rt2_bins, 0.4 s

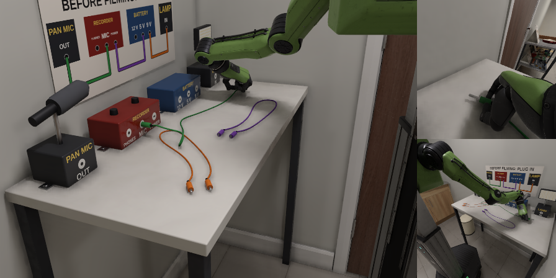R 327 -636 8, 3 -46 -89, -100 -9 1, 1, tips 18 34 105, 18 58 107, 7 44 65, -10 41 57. Base. Camera 249 707 419, 13 -90 -41, -99 -13 -2

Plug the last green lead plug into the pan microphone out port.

0 137 160 149 116 123 156 255 128 124 129 128 131 130 128 129 127 128 129 127 128 128 128
